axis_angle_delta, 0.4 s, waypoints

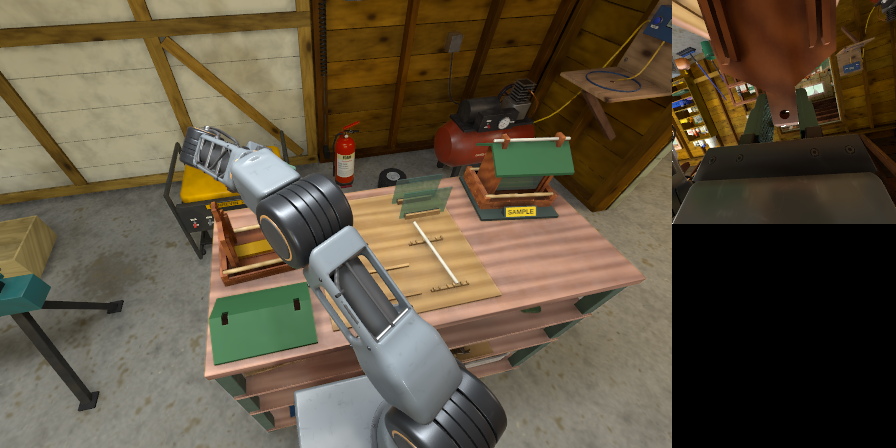R 576 144 1147, 0 -84 -54, 99 -8 12, 30. Base. Head -12 48. Camera 17 151 1600, 65 -14 -74, -21 -98 0

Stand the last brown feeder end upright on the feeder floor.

position: 2.8 1.8 -3.8; rotation: -0.57 0.54 0.62 12.7; gripper: 0.0
base: 0.0 0.0 0.0
